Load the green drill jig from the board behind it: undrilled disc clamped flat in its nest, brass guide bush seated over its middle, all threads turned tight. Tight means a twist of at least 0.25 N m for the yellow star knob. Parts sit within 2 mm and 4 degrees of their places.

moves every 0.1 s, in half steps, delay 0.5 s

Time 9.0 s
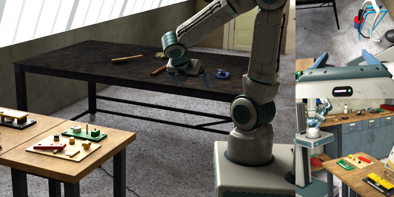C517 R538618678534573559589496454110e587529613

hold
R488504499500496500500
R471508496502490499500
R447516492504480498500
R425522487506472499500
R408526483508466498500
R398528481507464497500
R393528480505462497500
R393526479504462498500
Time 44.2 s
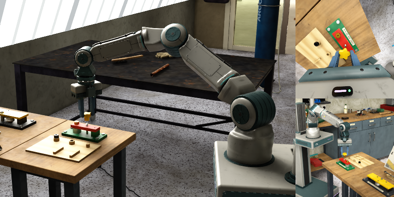C517 R439659705500600500580500560034e522579684

hold
R500506500
R500514500
R500518500
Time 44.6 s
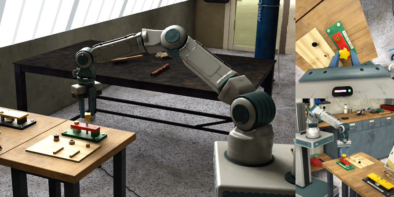C517 R439660707500600501576499565034e522581685

R500516500
R500512500
R500512500
R500508500
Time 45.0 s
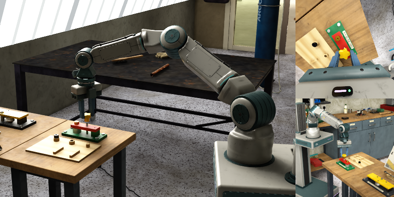C517 R439661706500600501576499565034e522581685

hold
hold
R500502500500546500500
R499502498500592500500e495492489
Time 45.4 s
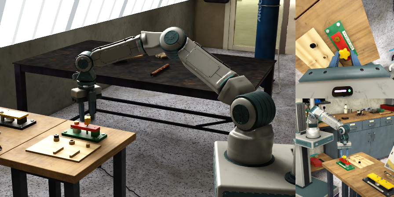C517 R439664706500600501576499565034e521583686

R499502498500620500500
R499502498500620500500
R499502498501622502500
R499502498501620502500
R497502499501620502500
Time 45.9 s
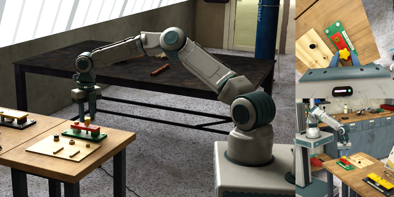C517 R439664706500600501582499557034e521583685

R498502501501620502500
R498502501501622502500
R498502501501622502500
R498502501501622502500e491494482
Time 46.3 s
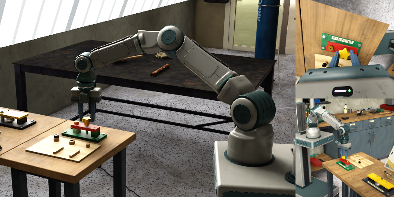C517 R439664706500600501598500478034e519580682

R498502501501620502500
R498502501501620502500
R498502501501620502500
R498502501501620502500
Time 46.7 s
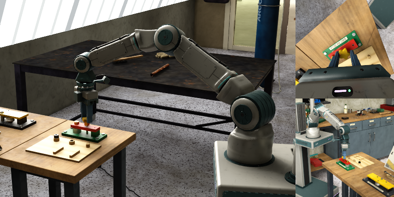C517 R438664706500600501549501413034e516578677

R500502500501620502500
R500502500501622502500
R500502500500622500500
R500502500500620500500
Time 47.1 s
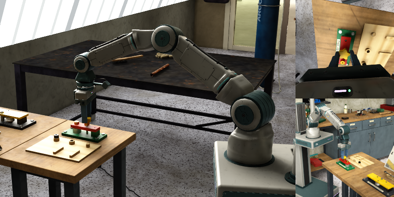C517 R438664706500600501469501405034e514577673

R500502500500620500500
R500502500500620500500
R500502500500622500500e491500480
R500502500501620502500
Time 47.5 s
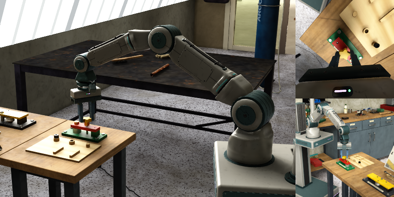C517 R438664706500600501408500460034e512576667

R500502500501612502500
R500502500500574500500
R500502500500532500500
hold
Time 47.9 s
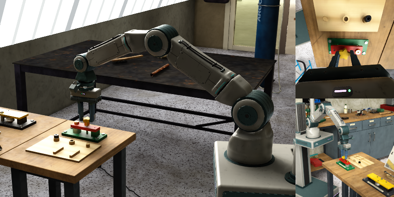C517 R438664707500600501405500531034e509576662

hold
R500502500500500500518
hold
hold
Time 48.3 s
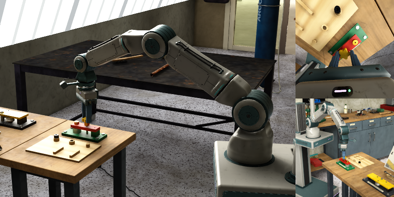C517 R439664707500600501459499591034e507576659

R500500500
R500500500500492500500
R500500500500452500500
R500498500500410500500
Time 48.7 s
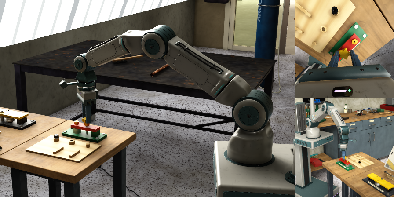C517 R439665707500600501462499592051e507576659

R498496501500386500500
R497496499500380500500
R499498498500378500500
R502500499500380500500
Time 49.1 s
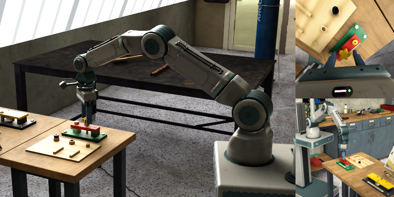C517 R438665706500600501458499591052e507576659

R502500499500380500500
R499500498500380500500
R499500498500380500500e515502528
R501500497500380500500
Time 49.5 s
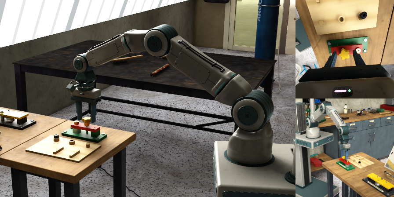C517 R438664706500600501406500534052e509576662

R502500499502380499500
R502500499502378499500
R502500499500378500500
R503500501499380498500
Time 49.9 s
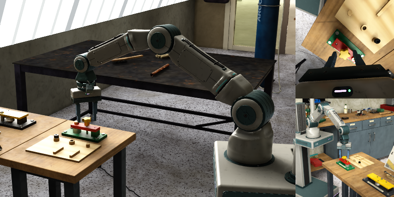C517 R438664706500600501411500454052e511575667

R503500501499380498500
R500500500500380500500
R500500500500380500500e515512528
R503500501502380499500
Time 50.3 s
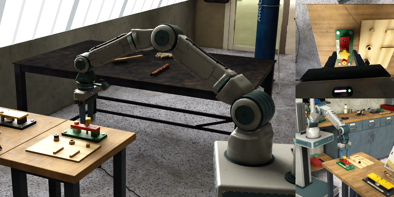C517 R438664706500600501476501403052e514576672

R501500502502380499500
R500500500500380500500
R501500502500380500500
R501500502500380500500
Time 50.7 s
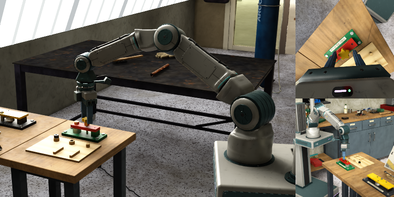C517 R439664706500600501555501417052e517577677

R500500500500378500500
R498500501499386498500
R498500501500426500500
R500500500500470500500
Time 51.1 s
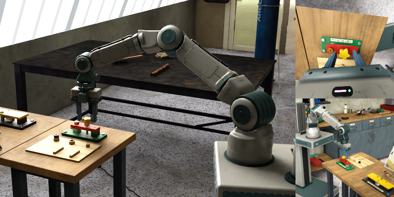C517 R439664706500600501599500485052e519580682

hold
R500500500500500500470
R500500500
hold
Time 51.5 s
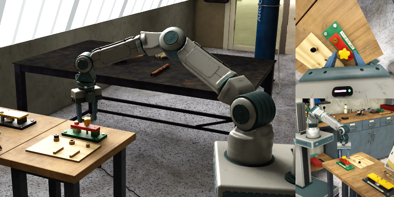C517 R439664707500600501580499560052e521582685

hold
hold
hold
R502500499500548500500e499498498
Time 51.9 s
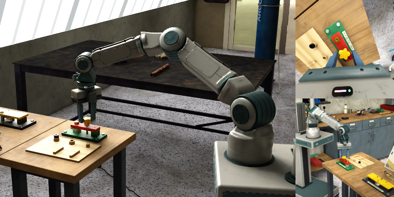C517 R439664707500600501576500565035e521583686

R502500499500594500500
R501500497500618500500
R501500497500620500500
R499500498500620500500
R499500498500620500500
R499500498501620502500
R500500500501622502500
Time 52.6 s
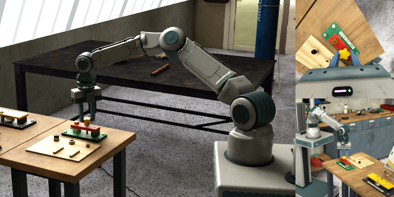C517 R439664707500600501592500539034e521582685

R500500500501622502500e491490482
R500500500501620502500
R500500500501620502500
R500500500501620502500
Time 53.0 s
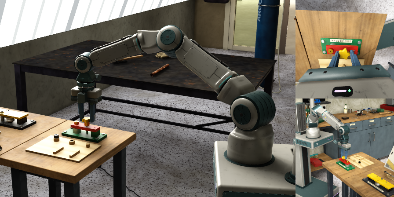C517 R439665706500600501595500468034e518579680

R500500500501622502500
R498500501500622500500
R498500501500620500500
R500500500500620500500
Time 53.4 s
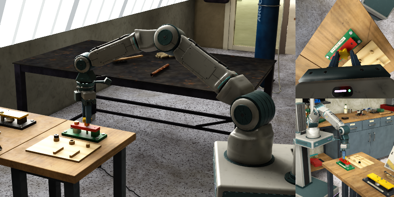C517 R439665706500600501530501405034e516577676

R501500502500620500500
R501500502500622500500
R501500502500622500500e489500481
R501500502500620500500
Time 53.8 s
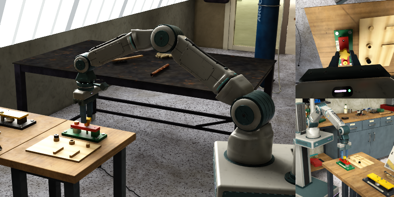C517 R438665706500600501449501414034e514576671

R501500502501620502500
R501500502501620502500
R501500502500620500500
R501500502500614500500
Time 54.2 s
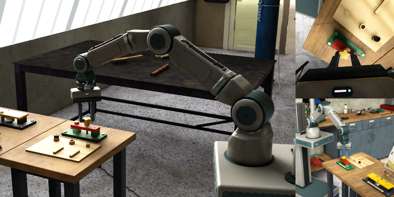C517 R438665706500600501402500480034e511576666

R501500502501574502500
R500500500501532502500
hold
hold
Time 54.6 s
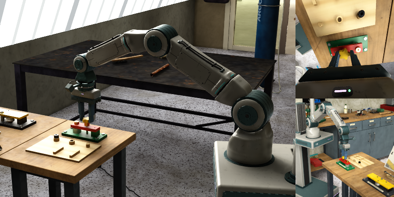C517 R438665706500600501419500559034e508576662

R500500500500498500518
hold
hold
hold
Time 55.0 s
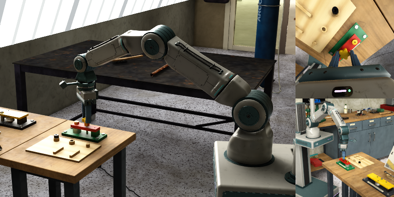C517 R438665707500600501461499592034e506576658

R500500500500494500500
R500500500500454500500
R500500500502410499500
R500498500502384499500
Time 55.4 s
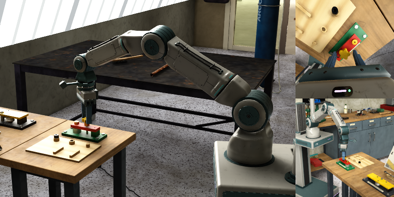C517 R438665707500600501461500592052e506576658

R499498498500380500500e516496530
R499500498500380500500
R500500500500380500500
R499500498500380500500
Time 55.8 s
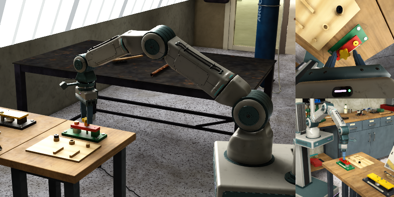C517 R438665707500600501444499583052e507576659

R499500498499380498500
R502500499499380498500
R502500499500380500500
R502500499500380500500
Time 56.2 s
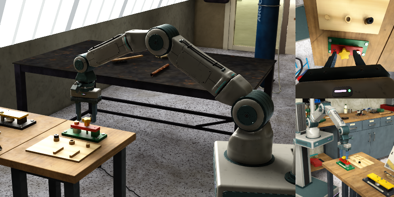C517 R438665707500600501401500514052e510575664

R502500499500380500500
R500500500500378500500
R502500499500378500500
R503500501502380499500e514510529
